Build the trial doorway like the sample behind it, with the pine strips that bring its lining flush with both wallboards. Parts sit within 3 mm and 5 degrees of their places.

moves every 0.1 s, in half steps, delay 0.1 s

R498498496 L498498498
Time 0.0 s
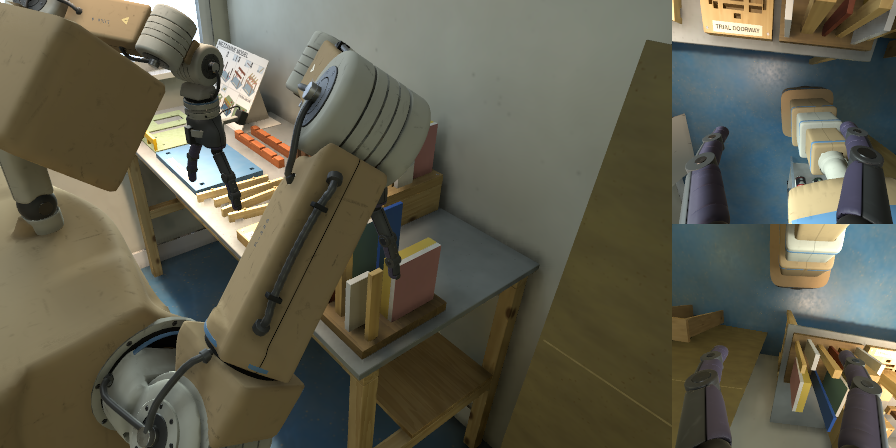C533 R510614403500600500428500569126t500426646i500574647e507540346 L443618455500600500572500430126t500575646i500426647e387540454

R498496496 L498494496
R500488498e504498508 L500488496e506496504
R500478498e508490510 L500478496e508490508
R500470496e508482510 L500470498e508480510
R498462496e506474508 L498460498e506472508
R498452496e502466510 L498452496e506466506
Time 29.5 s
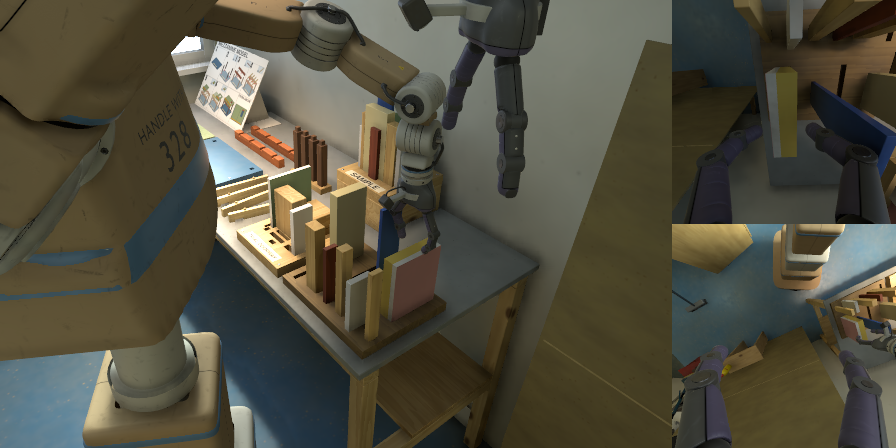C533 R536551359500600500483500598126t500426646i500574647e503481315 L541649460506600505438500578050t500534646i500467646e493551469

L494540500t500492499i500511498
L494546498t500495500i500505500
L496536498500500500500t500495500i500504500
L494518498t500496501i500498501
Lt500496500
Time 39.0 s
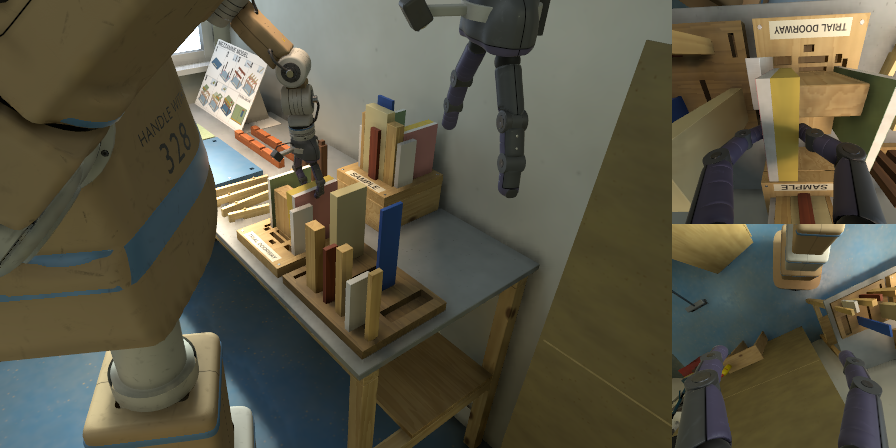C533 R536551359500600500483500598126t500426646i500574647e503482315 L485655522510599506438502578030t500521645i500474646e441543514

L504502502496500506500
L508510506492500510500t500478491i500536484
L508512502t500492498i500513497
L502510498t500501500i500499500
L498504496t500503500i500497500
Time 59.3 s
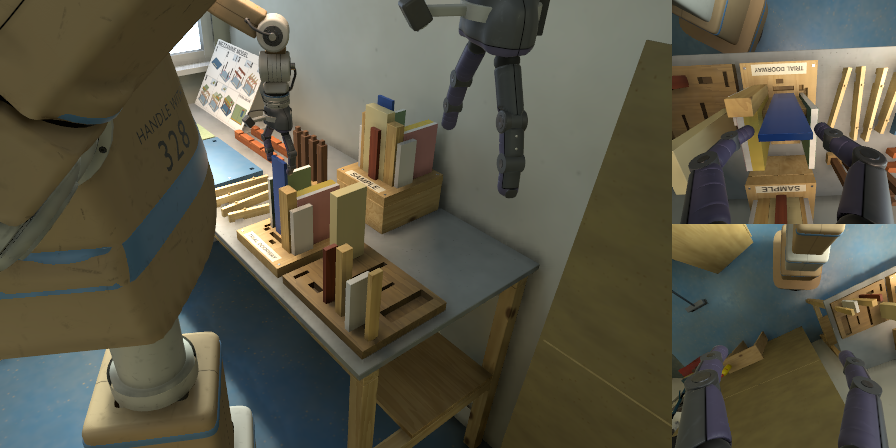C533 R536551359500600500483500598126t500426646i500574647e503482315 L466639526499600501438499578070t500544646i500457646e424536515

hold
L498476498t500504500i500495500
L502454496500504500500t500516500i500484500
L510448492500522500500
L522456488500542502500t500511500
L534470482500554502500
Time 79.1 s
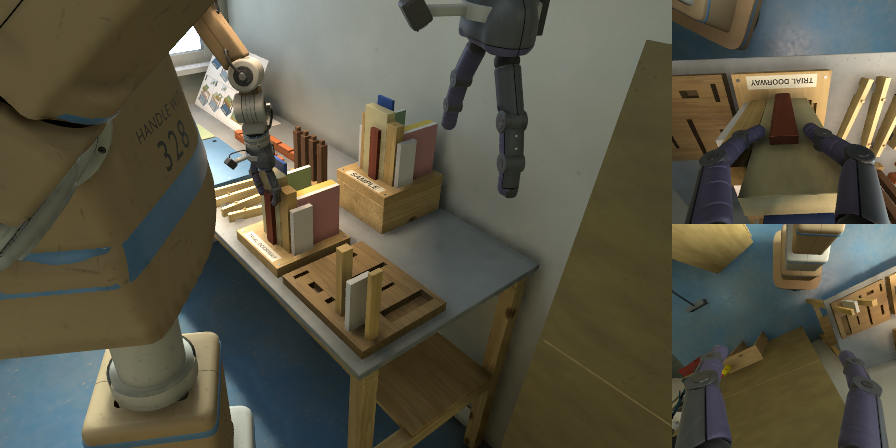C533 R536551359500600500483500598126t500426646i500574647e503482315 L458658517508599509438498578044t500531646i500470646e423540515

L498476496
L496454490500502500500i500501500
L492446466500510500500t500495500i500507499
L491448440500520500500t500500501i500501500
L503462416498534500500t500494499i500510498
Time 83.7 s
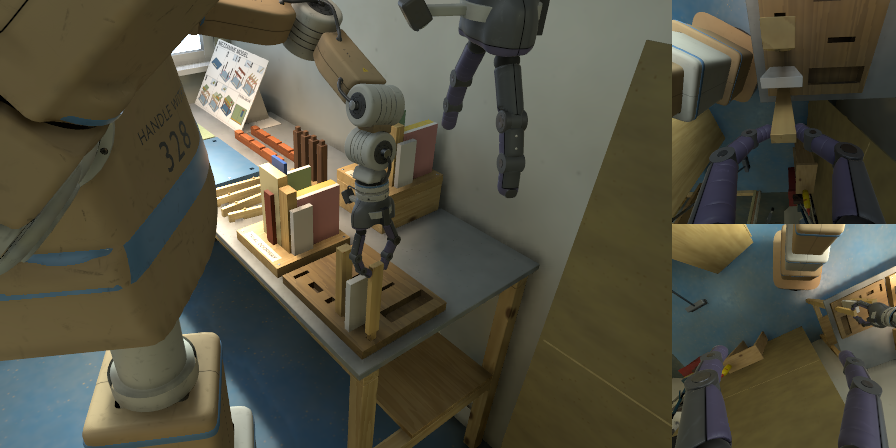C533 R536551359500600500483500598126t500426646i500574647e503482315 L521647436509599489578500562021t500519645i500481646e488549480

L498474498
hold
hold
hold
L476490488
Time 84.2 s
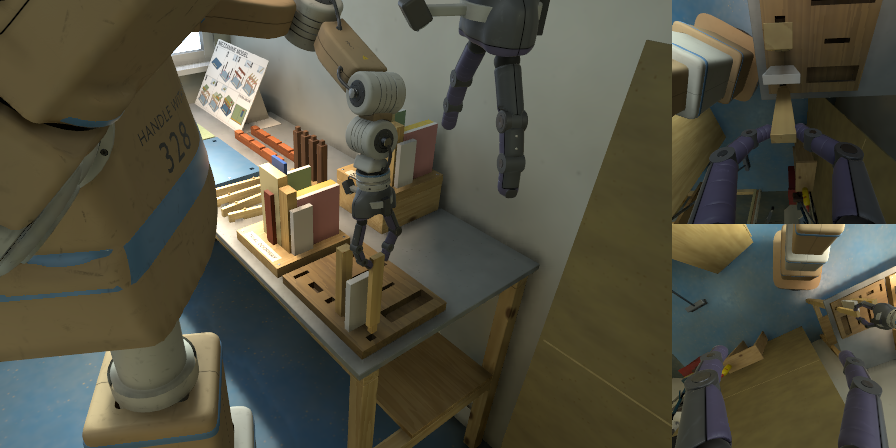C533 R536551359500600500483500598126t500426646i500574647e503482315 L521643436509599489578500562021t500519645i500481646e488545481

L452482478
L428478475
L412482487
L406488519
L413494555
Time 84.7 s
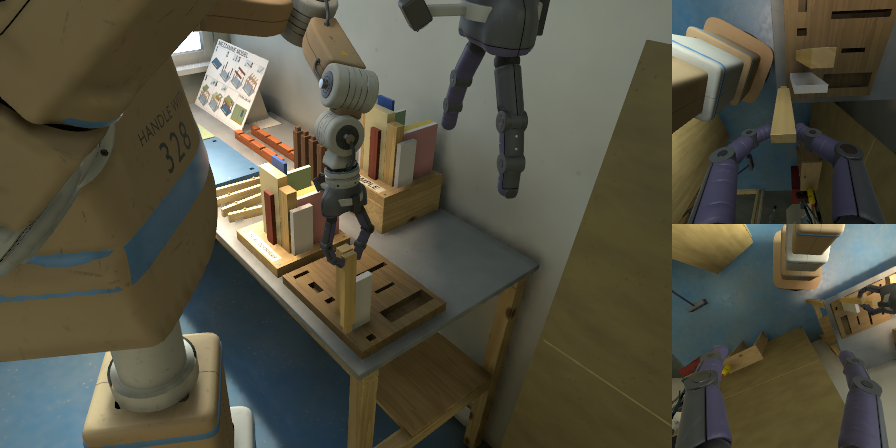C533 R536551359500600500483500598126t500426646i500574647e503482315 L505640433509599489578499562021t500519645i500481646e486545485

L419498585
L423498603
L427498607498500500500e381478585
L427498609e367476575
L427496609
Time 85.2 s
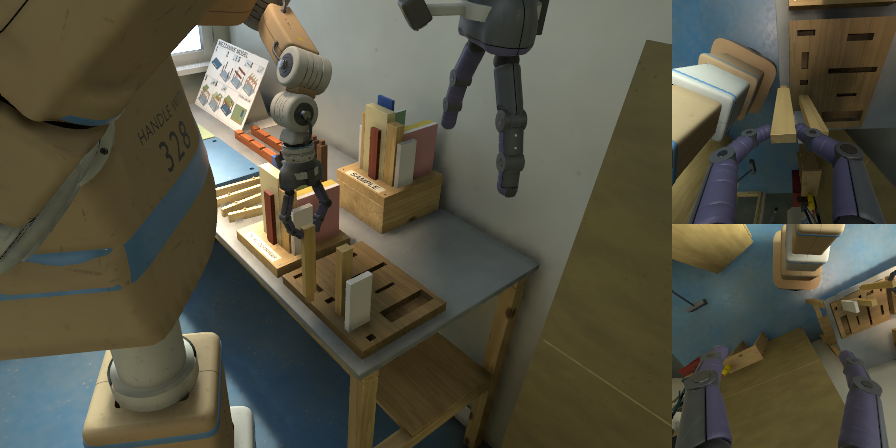C533 R536551360500600500483500598126t500426646i500574647e503482315 L485640457509599488578500562021t500519645i500481646e463543505

L427494607
L427494605
L425494607
L423494609
L427492607
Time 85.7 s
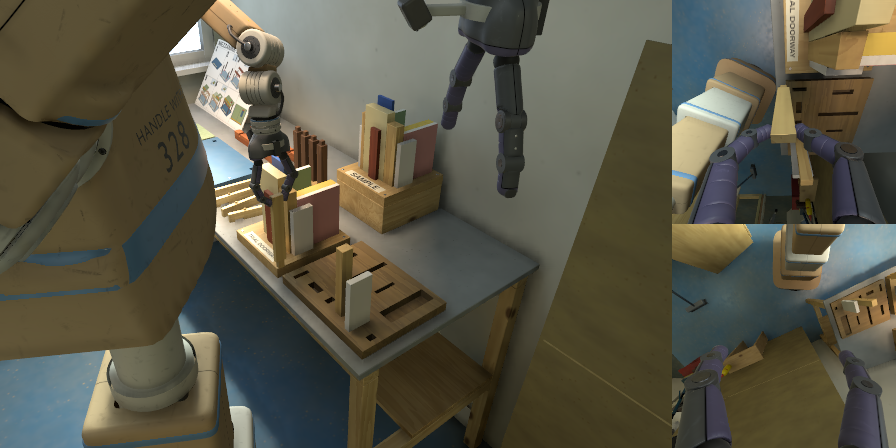C533 R536551359500600500483500598126t500426646i500574647e503482315 L467639486509599488578500562021t500519645i500481646e425537515

L425492605
L427492605500502498500
L427494607e446494482
L431496607
L449502600
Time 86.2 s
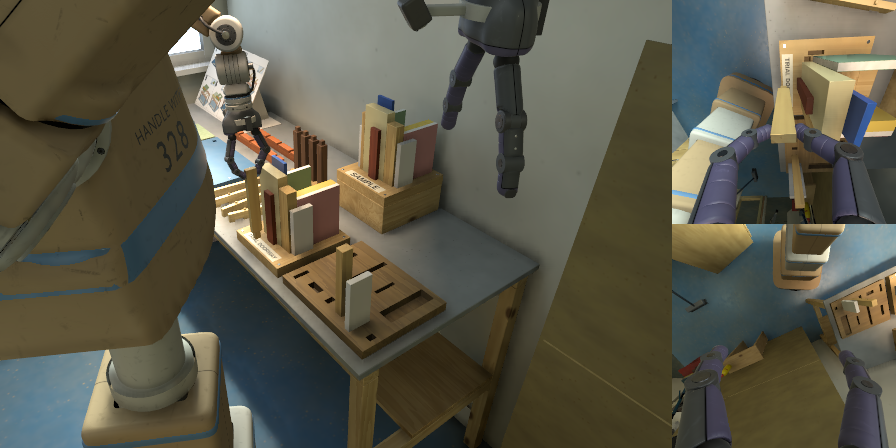C533 R536551359500600500483500598126t500426646i500574647e503482315 L448638515510599487579500562021t500519645i500481646e402533511

L471508588
L507518568
L534524546
L542522522
L534514506
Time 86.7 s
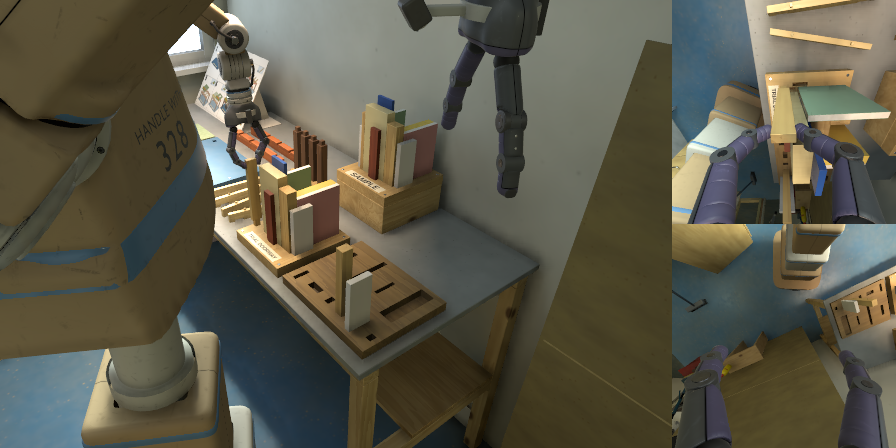C533 R536551359500600500483500598126t500426646i500574647e503482315 L448643534510599487579500561021t500519645i500481646e409534513

L518506498
hold
hold
hold
hold
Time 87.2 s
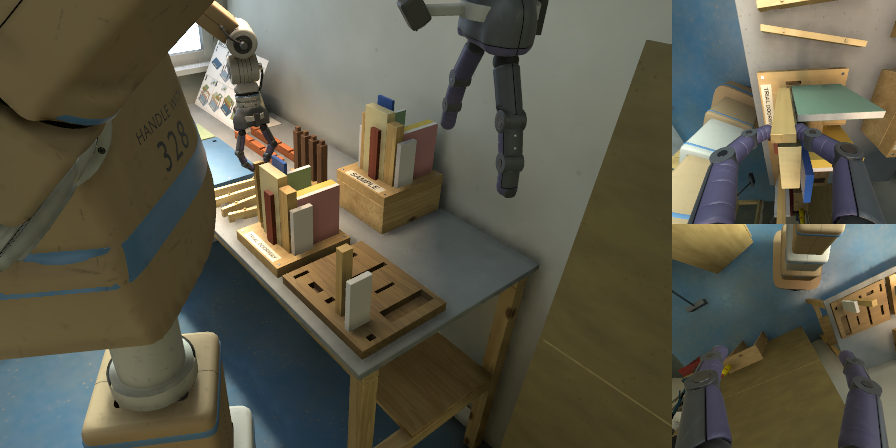C533 R536551359500600500483500598126t500426646i500574647e503482315 L451645534510599488579500562021t500519645i500481646e415536514

hold
hold
hold
L500494498
hold
hold
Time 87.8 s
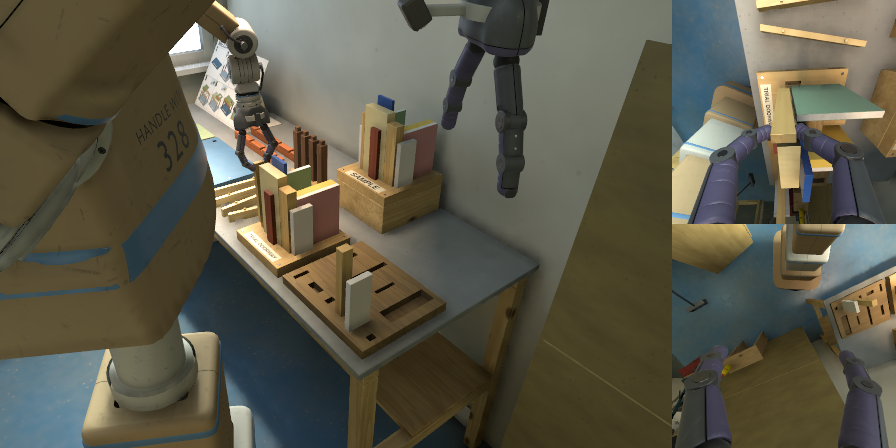C533 R536551359500600500483500598126t500426646i500574647e503482315 L451644534510599488579500562021t500519645i500481646e415536514

L498496496
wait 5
L502498498500500496500
L504500498498500494500
L502504498
L500506498
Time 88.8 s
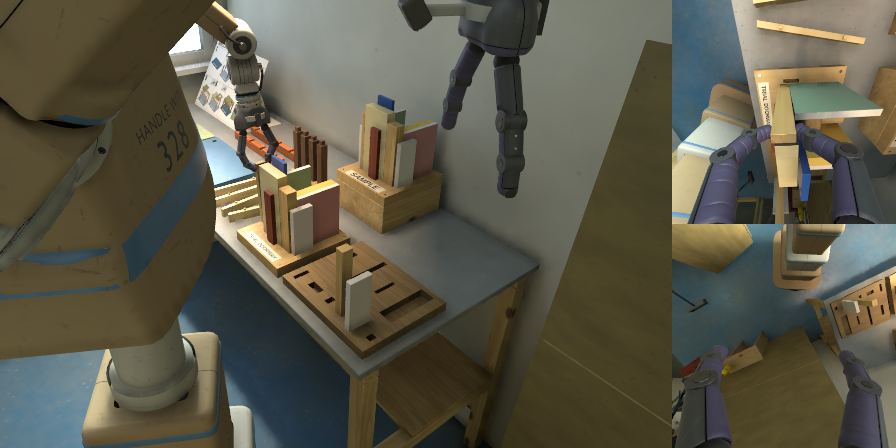C533 R536551359500600500483500598126t500426646i500574647e503482315 L452645534512598487579498562021t500519645i500481646e415536514

L498508496
L498508496502500502500
L498504498
hold
hold
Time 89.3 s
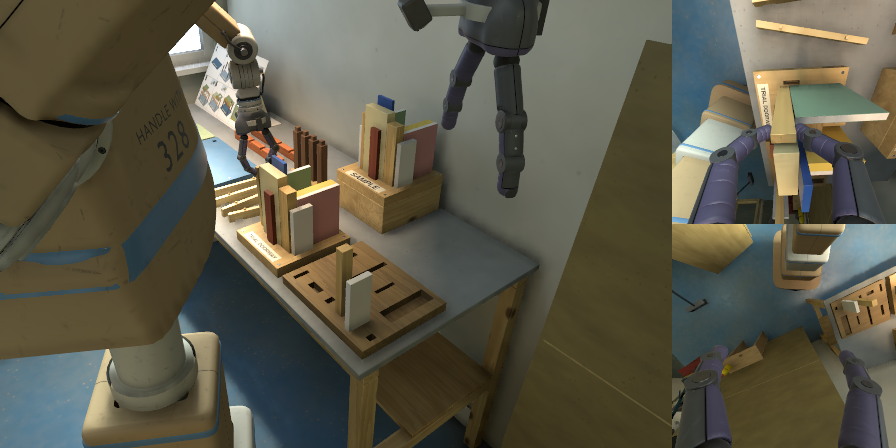C533 R536551359500600500483500598126t500426646i500574647e503482315 L452647534511599487579499562021t500519645i500481646e417537515

L498496496
L500498496
L504506494502500504500
L508514492506500508500t500478490i500534483
L506516494506500508500t500492497i500512496
L502512496502500504500t500501500i500499500
L498506498t500503500i500497500
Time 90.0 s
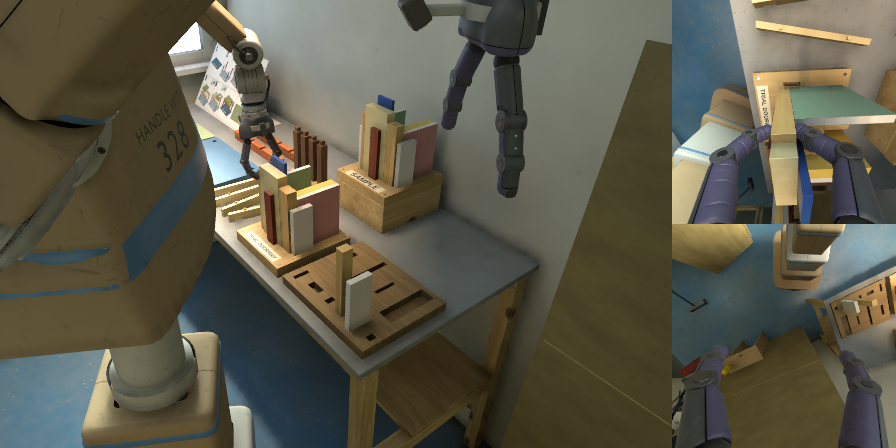C533 R536551359500600500483500598126t500426646i500574647e503482315 L454650533507599490579501562022t500519645i500481646e421538515

Lt500505500i500496500
Lt500508500i500493500
hold
Li500496500
hold
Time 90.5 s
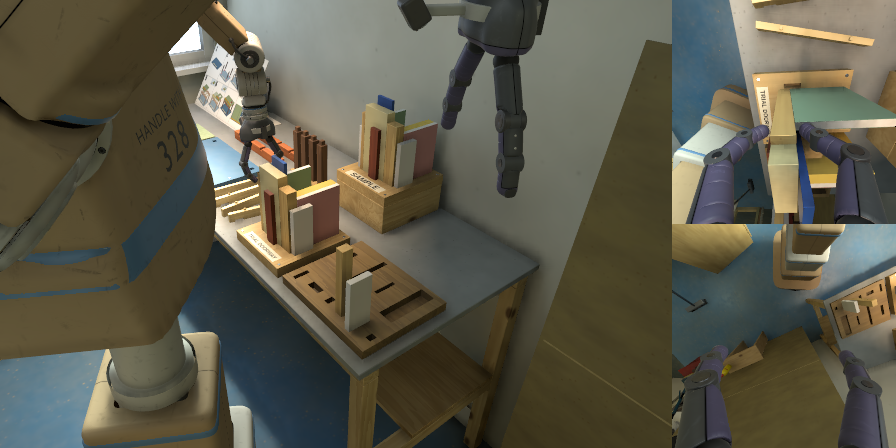C533 R536551359500600500483500598126t500426646i500574647e503482315 L454652534507599490579501562037t500527645i500474646e422539515

L498492496t500506500i500494500
L496472498t500515500i500484500
L496450500i500485500
L492434508
L492432514
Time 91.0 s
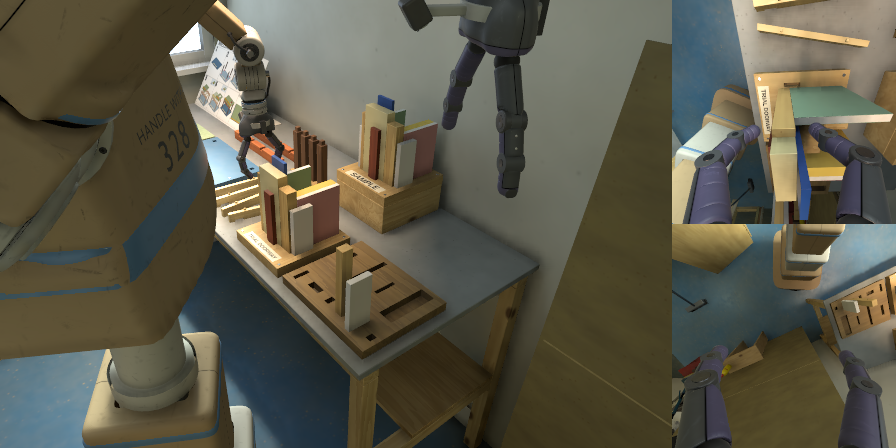C533 R536551359500600500483500598126t500426646i500574647e503482315 L453647534507599490579501562062t500540646i500461647e418537515

L508444506
L528462486t500501501
L554478454
L571488429500500500500
L575496407
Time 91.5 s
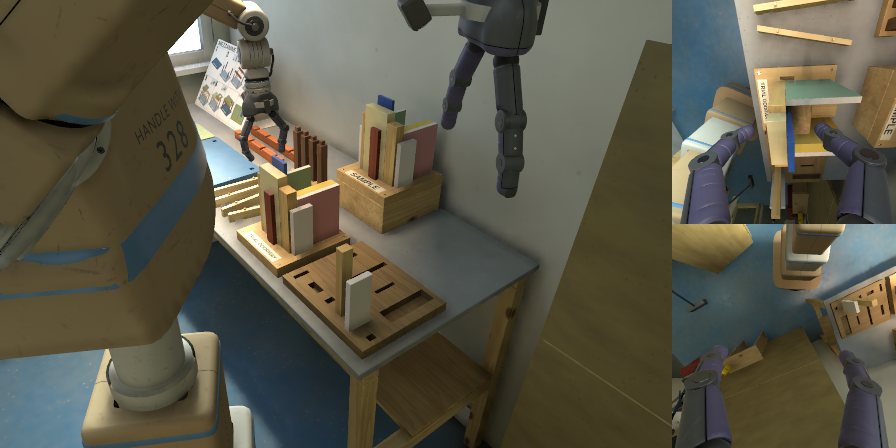C533 R536551359500600500483500598126t500426646i500574647e503482315 L459635532507599490579501562070t500544646i500457646e415535515

L567504395
L561512389498500498500
L557516387
L559520389
L561524389e592518493
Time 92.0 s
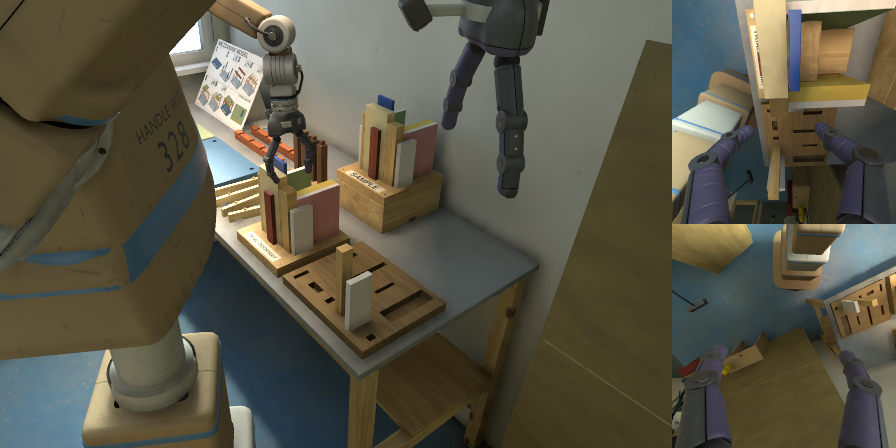C533 R536551359500600500483500598126t500426646i500574647e503482315 L476638506508599490579500562070t500544646i500457646e426537515

L561526391e600522485
L561524389e602524477
L559524389e600530469
L559524391e602534457
L561524393e600534447
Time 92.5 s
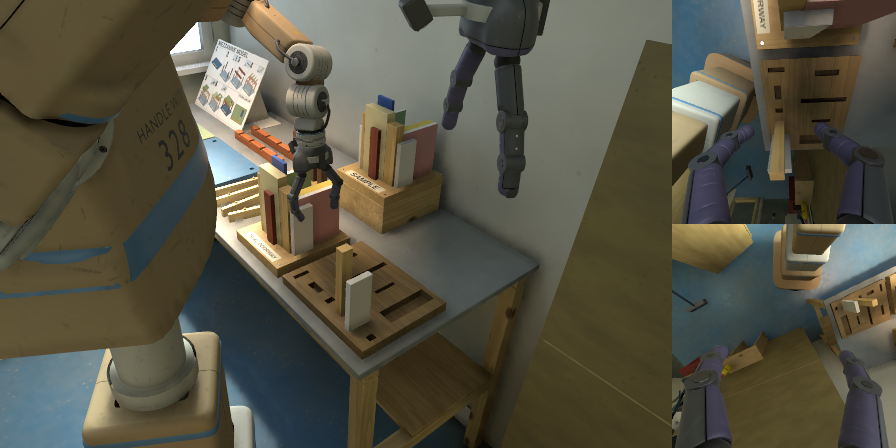C533 R536551359500600500482500598126t500426646i500574647e503482315 L493645478508599489579500562070t500544646i500457646e451543511

L561524393500500498500e597534437
L563524399e589532431
L561522405
L549516426
L532510450
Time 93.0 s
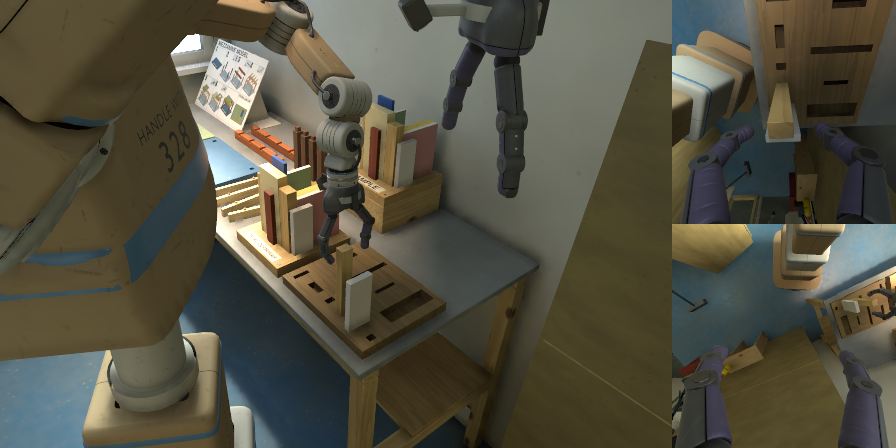C533 R536551359500600500483500598126t500426646i500574647e503482315 L509652451508599489579500562070t500544646i500457646e475552494

L514504476
L502498492
hold
hold
hold
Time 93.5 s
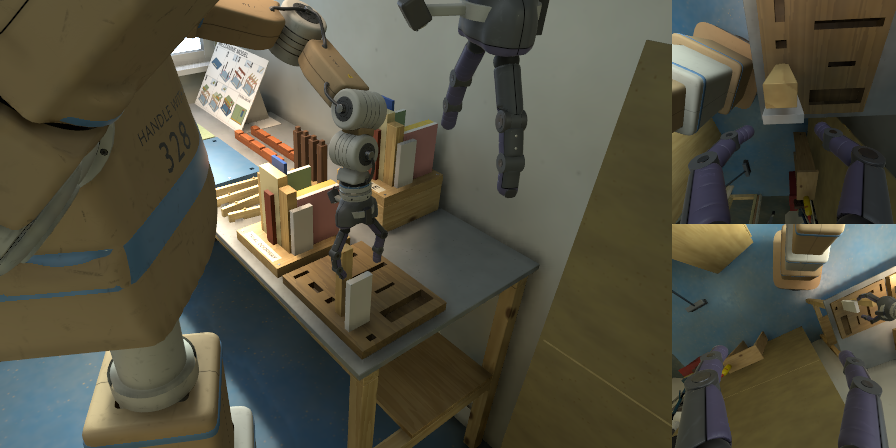C533 R536551359500600500483500598126t500426646i500574647e503482315 L514654445508599489579500562070t500544646i500457646e480554488

L498510498498500498500i500501500
L498524500t500496500i500507500
L496534500t500500499i500501500
L496536498t500494499i500509499
L498530498t500496500i500504500
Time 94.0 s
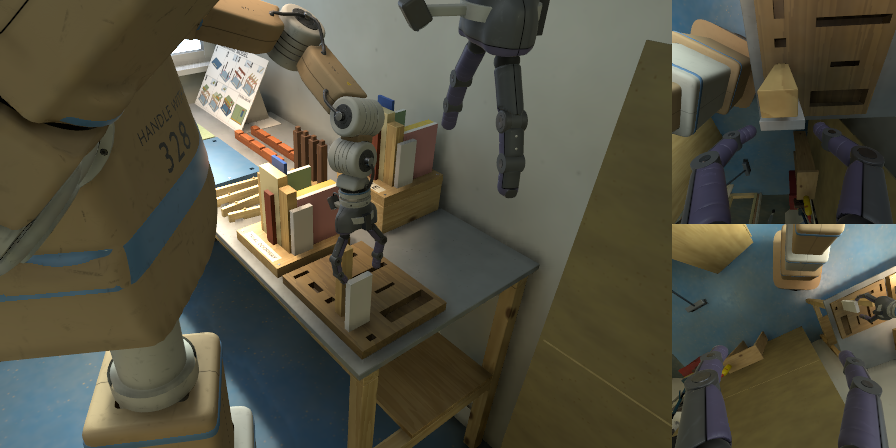C533 R536551359500600500483500598126t500426646i500574647e503482315 L514659445509599488579500562065t500542646i500460646e479557487

L498522498t500495500i500505500
L498508498t500495500i500505500
Lt500495500i500505500
Lt500499500i500501500
Lt500487498i500519496
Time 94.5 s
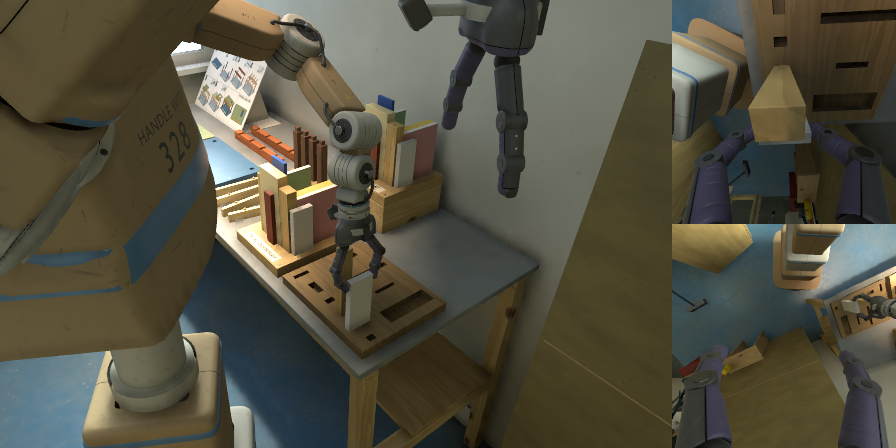C533 R536551359500600500483500598126t500426646i500574647e503482315 L514664445509599488579500562055t500536646i500465646e479560486

Lt500475493i500537488
Lt500468489i500546480
hold
L498494498t500467488i500546479
L498476498
L498458498t500468489
L498452498
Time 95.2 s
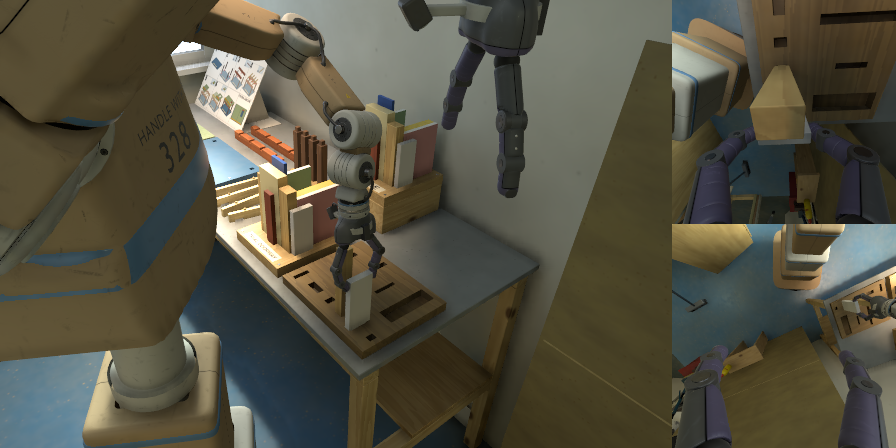C533 R536551359500600500483500598126t500426646i500574647e503482315 L514662445509599488579500562051t500534645i500467646e479559486

L498460498500498500500
L498476498
hold
hold
hold
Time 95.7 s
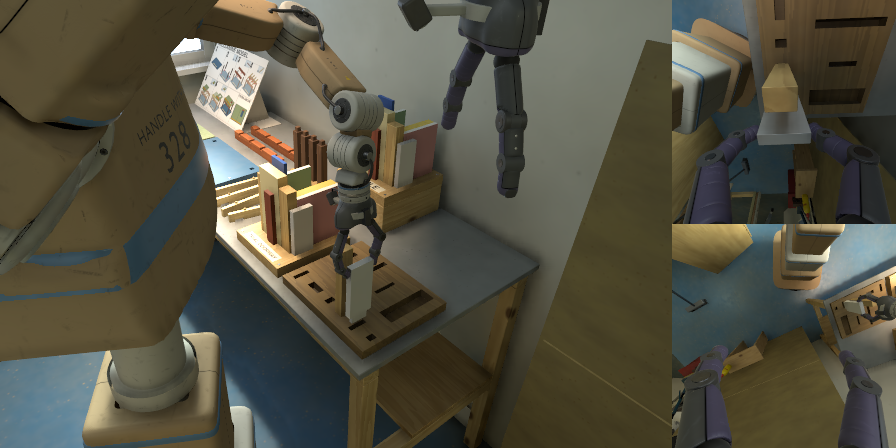C533 R536551359500600500483500598126t500426646i500574647e503482315 L514655445509599488578500562051t500534645i500467646e479555489

hold
hold
L496496498
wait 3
L482484488
L462470478
L440458473502500498500e494482514
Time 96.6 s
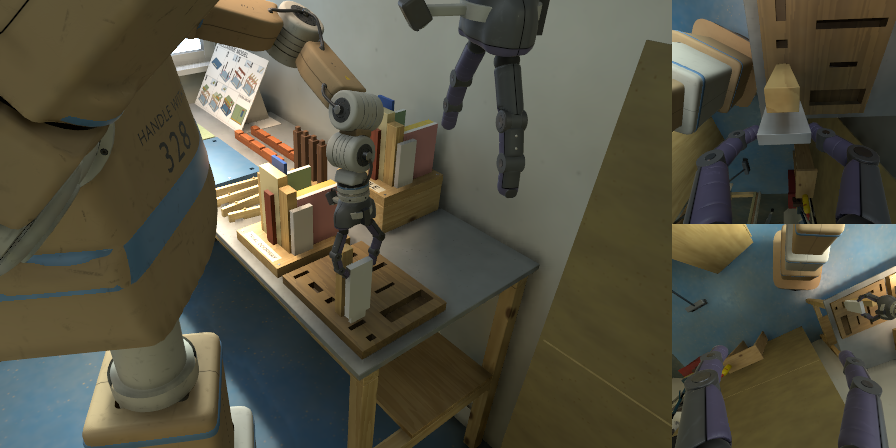C533 R536551359500600500483500598126t500426646i500574647e503482315 L512654445509599488578500562051t500534645i500467646e479555489

L426452475e492478518
L420458495502502498500
L420474525
L423490559502500498500
L423502583
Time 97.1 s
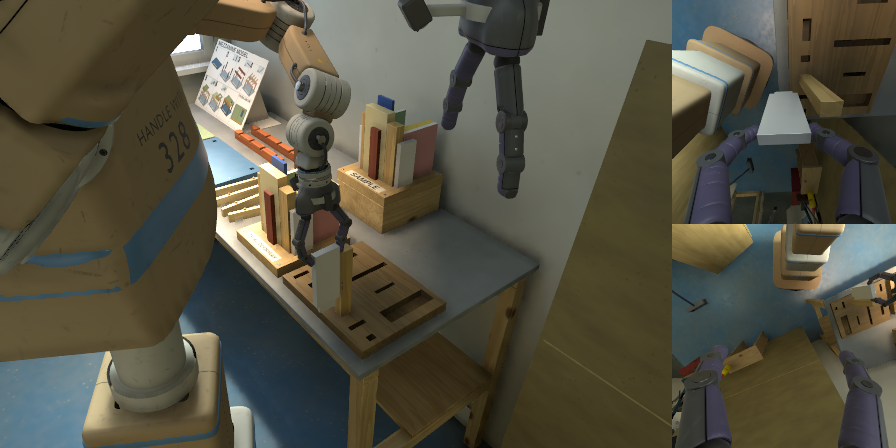C533 R536551359500600500483500598126t500426646i500574647e503482315 L494645443511599490579497562051t500534645i500467646e473551497

L423506597
L423508601502500498500
L423506599
L425504595502500498500
L425502595502500498500
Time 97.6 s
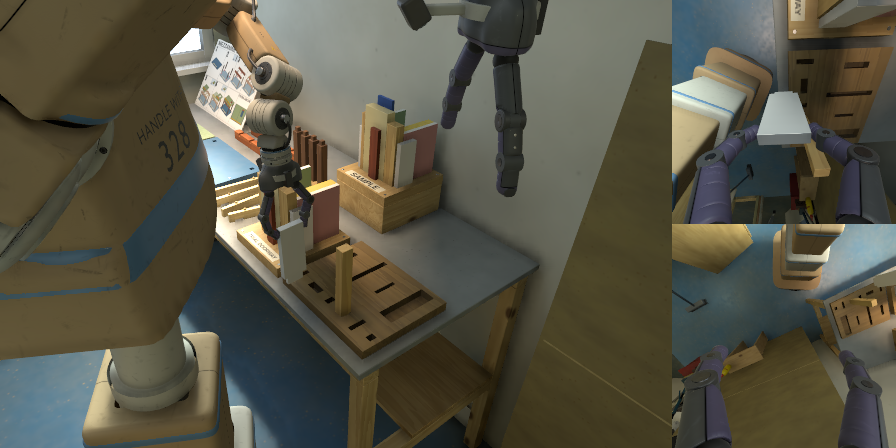C533 R536551360500600500483500598126t500426646i500574647e503482315 L475647468513599491578495562051t500534645i500467646e442546513

L425502595
L423502595502500496500
L423500595
L421500599502502496500
Re500502504 L423500599e440472485
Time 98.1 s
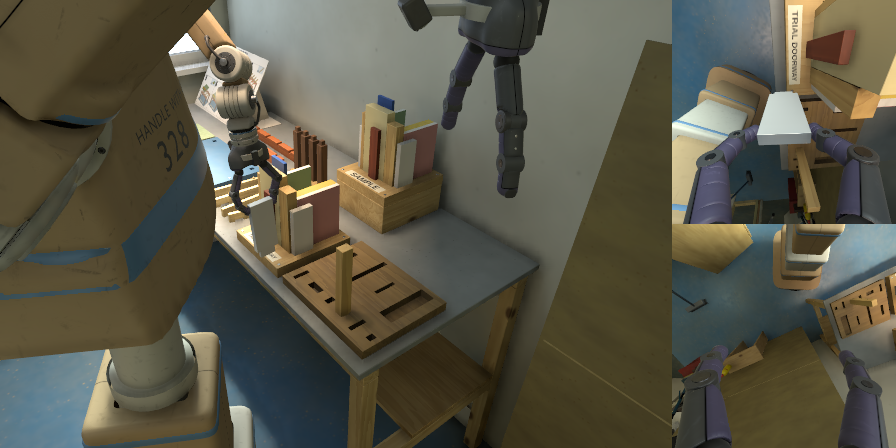C533 R536551359500600500483500598126t500426646i500574647e503482315 L456648494515599492578493562051t500534645i500467646e414535514

L427502597504500498500e454482488
L431502597
L441502595504500498500
L461504592
L497506582504500498500
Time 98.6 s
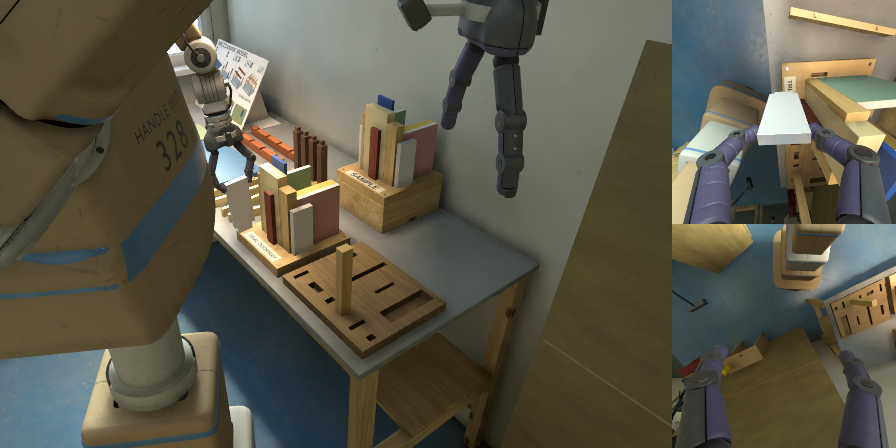C533 R536551359500600500483500598126t500426646i500574647e503482315 L438649520517598494578491562051t500534645i500467646e403530512

L527510566
L554516546502500498500
L564520531
L554516516
L538510508
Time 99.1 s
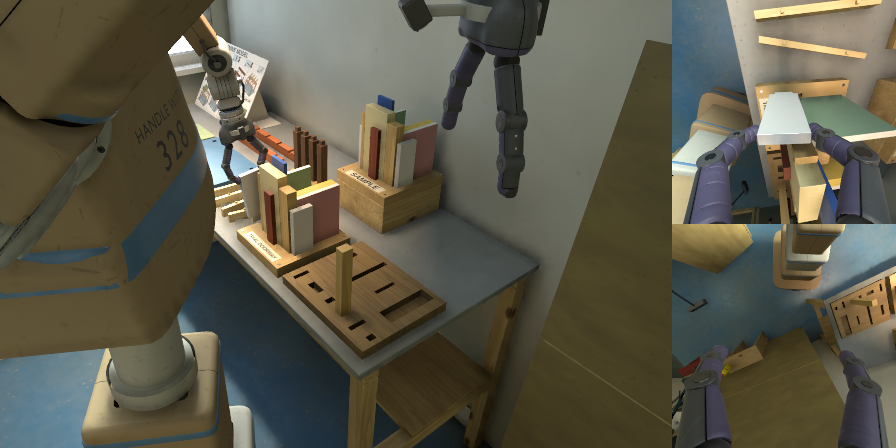C533 R536551359500600500483500598126t500426646i500574647e503482315 L446654537518598494578489561051t500534645i500467646e414536514

L518504500
hold
L498496498
hold
hold
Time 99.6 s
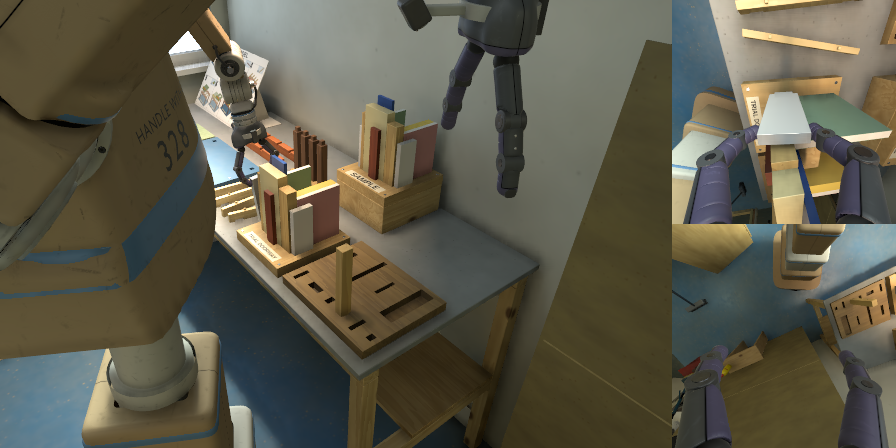C533 R536551359500600500483500598126t500426646i500574647e503482315 L451656538518598495578489561051t500534645i500467646e419539515

hold
hold
hold
L498494496
hold
hold
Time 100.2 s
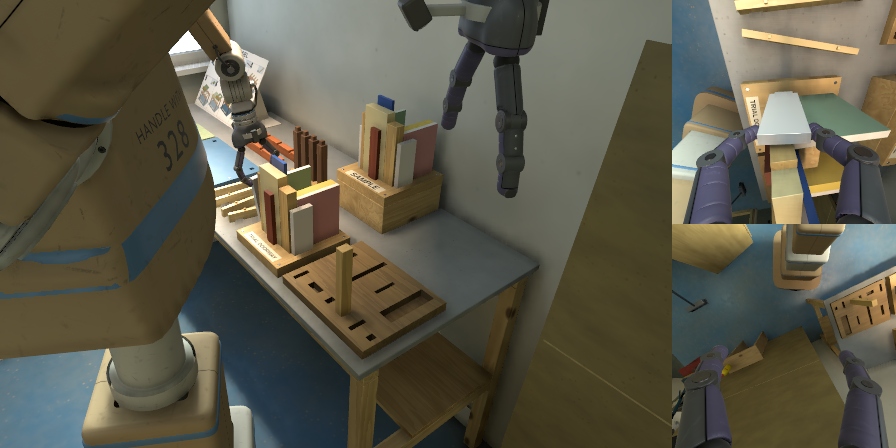C533 R536551359500600500483500598126t500426646i500574647e503482315 L451655538518598495578488561051t500534645i500467646e419539515

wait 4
L502500498498500498500
L504504496496500496500
L502506496
L500506496
L494504496
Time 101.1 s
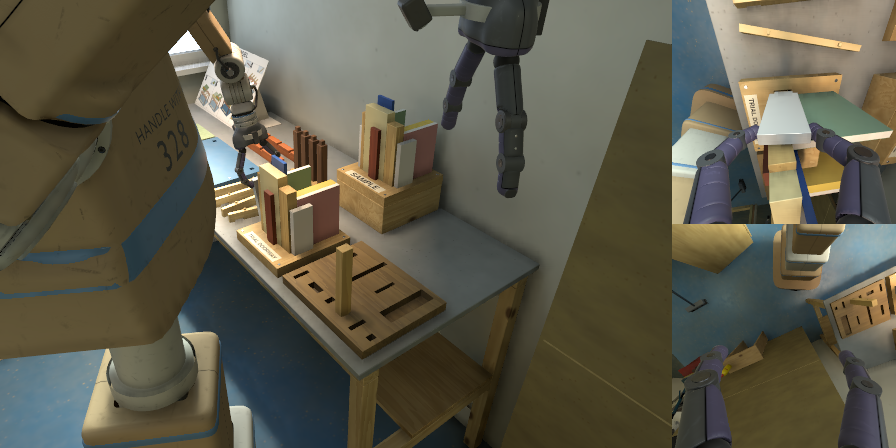C533 R536551359500600500483500598126t500426646i500574647e503482315 L452657538520598493578488562051t500534645i500467646e420540515

L492502494500500502500
L502504500496500508500
L512506508492500512500
L512502506494500510500
hold
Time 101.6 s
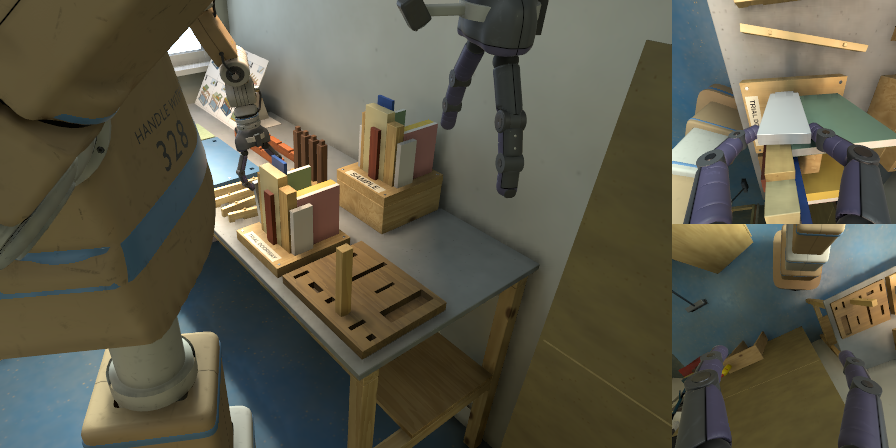C533 R536551359500600500483500598126t500426646i500574647e503482315 L453659538516598491578493562051t500534645i500467646e425543515

hold
L496496496
L498498498
L504504502498500506500
L512510504496500510500t500475493i500537487
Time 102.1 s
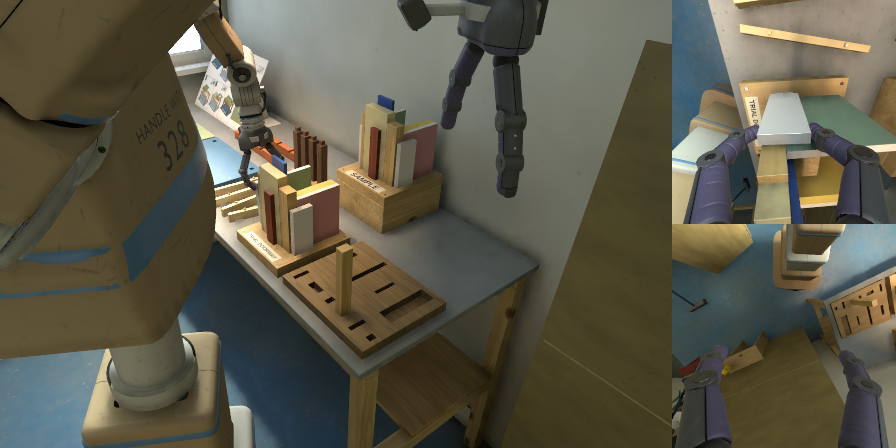C533 R536551359500600500483500598126t500426646i500574647e503482315 L453659539514599490579495562051t500534645i500467646e426544515

L510512500t500491499i500513498
L504512498t500501500i500499500
L498504496500500500500t500503500i500497500
Lt500505500i500496500
Lt500509500i500492500
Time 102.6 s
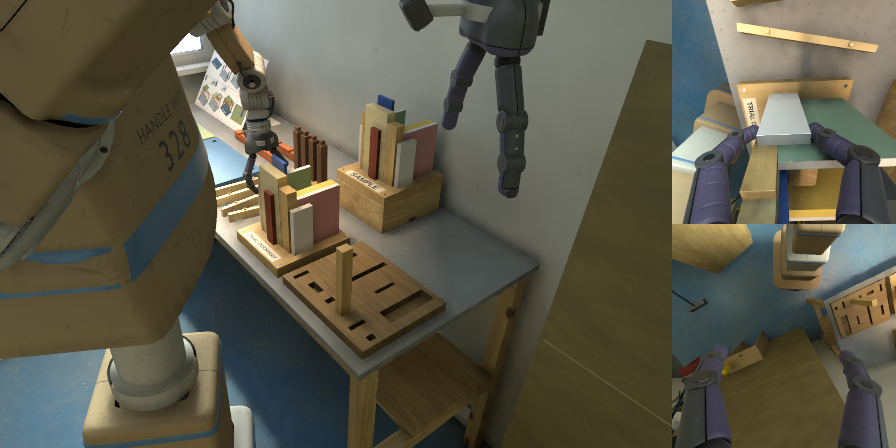C533 R536551359500600500482500598126t500426646i500574647e503482315 L455663540509599488579500562056t500536646i500464647e432548514

hold
Lt500504500i500495500
hold
L498494498t500499500
L498478498
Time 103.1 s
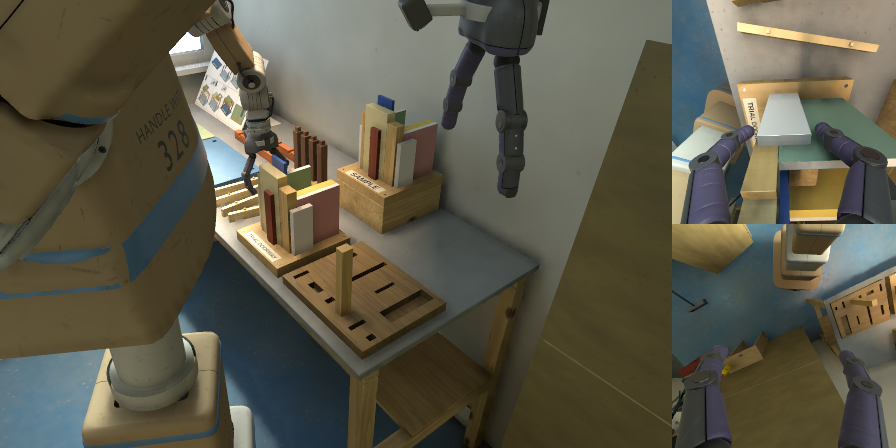C533 R536551359500600500483500598126t500426646i500574647e503482315 L455663540509599488579500562071t500544646i500457647e432548514

L494458498
L480444498
L462440496
L444438479
L436442459
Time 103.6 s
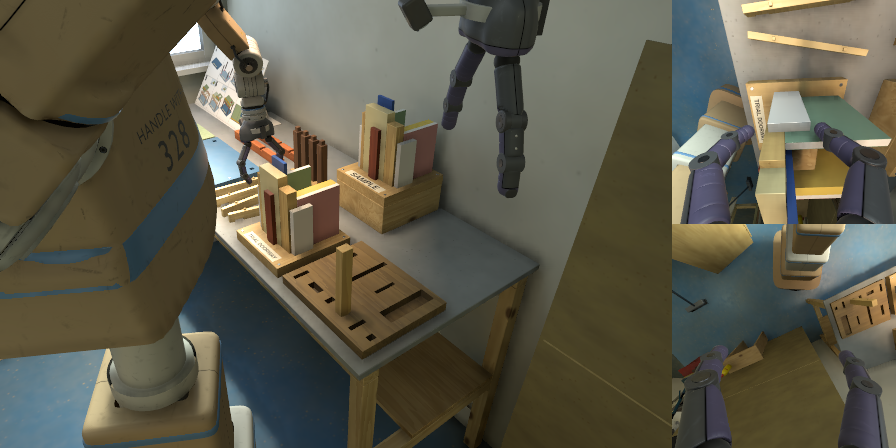C533 R536551359500600500483500598126t500426646i500574647e503482315 L451653540510599488579500562070t500544646i500457647e424540515

L435450441
L435456431t500506500i500494500
L439462425t500518500i500482500
L445468427t500529500i500471500
L457476440t500524500i500475500e450480476
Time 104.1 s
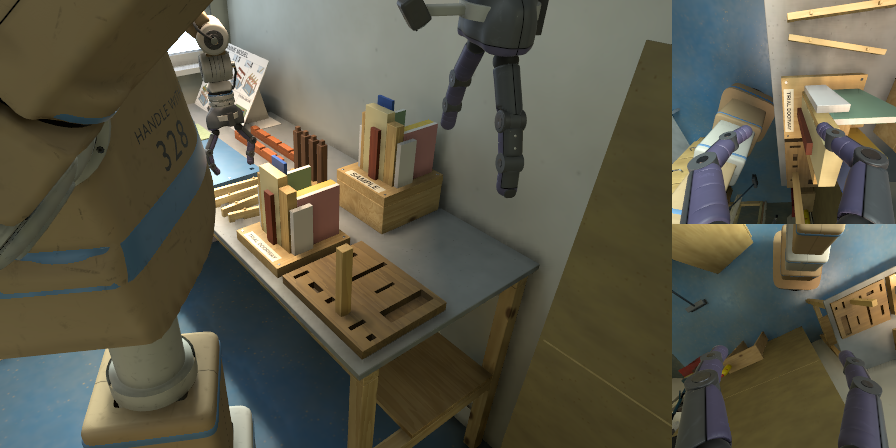C533 R536551359500600500483500598126t500426646i500574647e503482315 L435641526510599488579500562081t500550646i500452647e400529510

L470482458t500515499i500484499e466490482
L484490478t500505500e486496492
Le496500498
hold
hold
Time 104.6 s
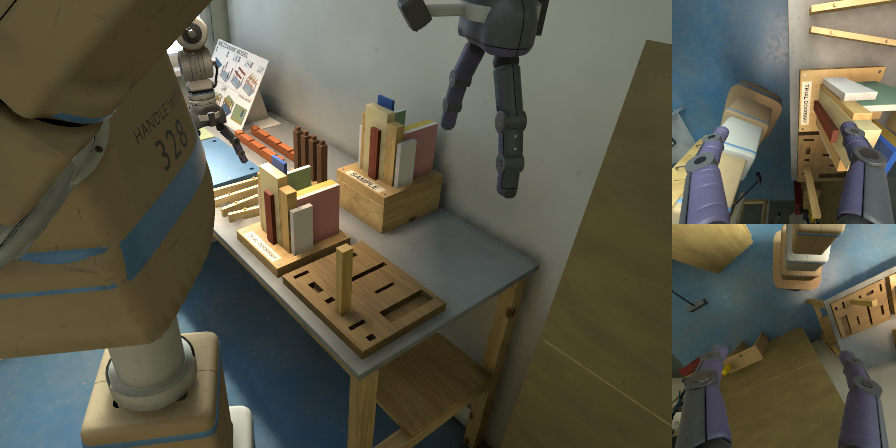C533 R536551359500600500483500598126t500426646i500574647e503482315 L428638517510599488579500562126t500575646i500426646e391526506

hold
hold
hold
hold
hold
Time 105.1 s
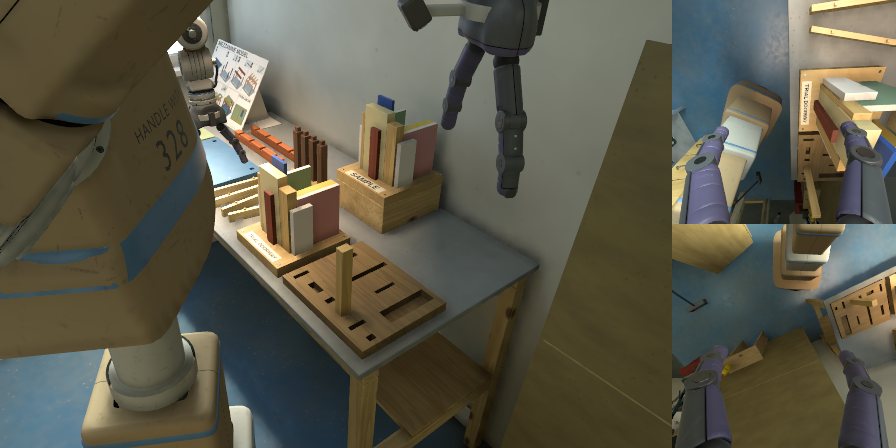C533 R536551359500600500483500598126t500426646i500574647e503482315 L428638517510599488579500562126t500575646i500426646e391526506

hold
hold
hold
hold
hold
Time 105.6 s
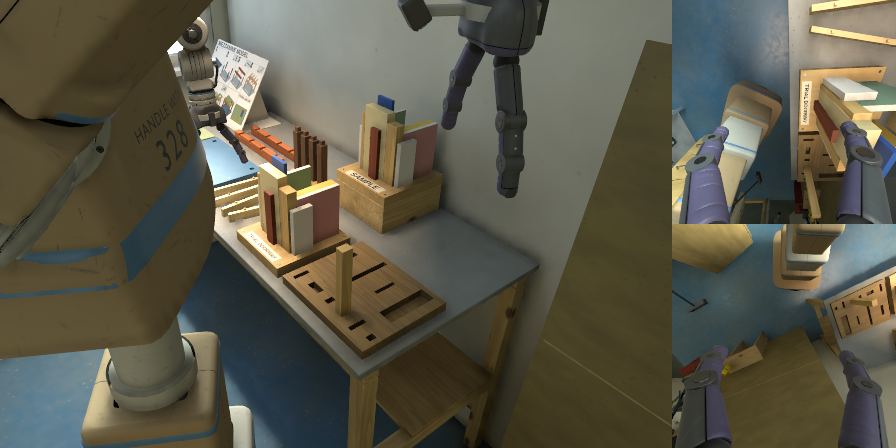C533 R536551359500600500483500598126t500426646i500574647e503482315 L428638517509599488579500562126t500575646i500426646e391526506

done
